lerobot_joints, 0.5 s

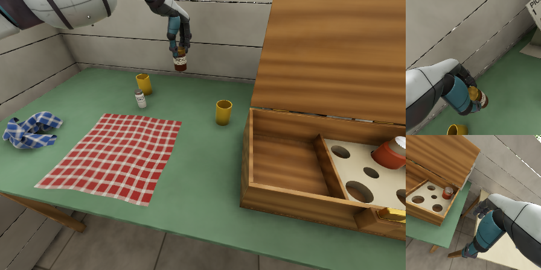R joints 135 116 -67 124 97 -82 12, 418 -595 280, 0 0 -100, 100 -4 0, 100, tips 21 -2 154, 30 118 154, 6 118 154. L joints 137 55 -89 93 78 -68 32, 864 305 219, 0 0 -100, -99 14 0, 39, tips 22 -24 153, 30 -83 154, 5 -84 155. Torso joints 292. Base. Camera 252 24 442, 66 21 -72, 30 -95 0
{"right_j1.pos": 134.9, "right_j2.pos": 115.7, "right_j3.pos": -66.5, "right_j4.pos": 124.4, "right_j5.pos": 97.4, "right_j6.pos": -82.3, "right_j7.pos": 12.2, "right_grip.pos": 84, "right_thumb_x.pos": 21.2, "right_thumb_y.pos": -2.3, "right_thumb_z.pos": 153.6, "right_index_x.pos": 29.8, "right_index_y.pos": 118.1, "right_index_z.pos": 154.5, "right_middle_x.pos": 5.9, "right_middle_y.pos": 117.9, "right_middle_z.pos": 154.5, "left_j1.pos": 136.9, "left_j2.pos": 55.4, "left_j3.pos": -88.6, "left_j4.pos": 93.3, "left_j5.pos": 78.1, "left_j6.pos": -68.5, "left_j7.pos": 32.3, "left_grip.pos": 32, "left_thumb_x.pos": 21.6, "left_thumb_y.pos": -24.4, "left_thumb_z.pos": 153.2, "left_index_x.pos": 30.3, "left_index_y.pos": -82.9, "left_index_z.pos": 154.3, "left_middle_x.pos": 5.2, "left_middle_y.pos": -83.9, "left_middle_z.pos": 154.8, "t1.pos": 292.2, "forward.pos": 0.0, "left.pos": 0.0, "turn_left.pos": 0.0}

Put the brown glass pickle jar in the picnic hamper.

{"right_j1.pos": 134.9, "right_j2.pos": 115.8, "right_j3.pos": -66.6, "right_j4.pos": 124.4, "right_j5.pos": 97.3, "right_j6.pos": -82.3, "right_j7.pos": 12.2, "right_grip.pos": 84, "right_thumb_x.pos": 21.4, "right_thumb_y.pos": -2.6, "right_thumb_z.pos": 153.5, "right_index_x.pos": 29.8, "right_index_y.pos": 118.2, "right_index_z.pos": 154.5, "right_middle_x.pos": 5.9, "right_middle_y.pos": 118.2, "right_middle_z.pos": 154.5, "left_j1.pos": 137.1, "left_j2.pos": 58.2, "left_j3.pos": -86.5, "left_j4.pos": 108.7, "left_j5.pos": 79.7, "left_j6.pos": -69.9, "left_j7.pos": 35.0, "left_grip.pos": 20, "left_thumb_x.pos": 23.7, "left_thumb_y.pos": -51.0, "left_thumb_z.pos": 147.2, "left_index_x.pos": 29.8, "left_index_y.pos": -67.5, "left_index_z.pos": 150.3, "left_middle_x.pos": 5.8, "left_middle_y.pos": -74.1, "left_middle_z.pos": 151.6, "t1.pos": 292.3, "forward.pos": 0.0, "left.pos": -0.1, "turn_left.pos": 0.0}
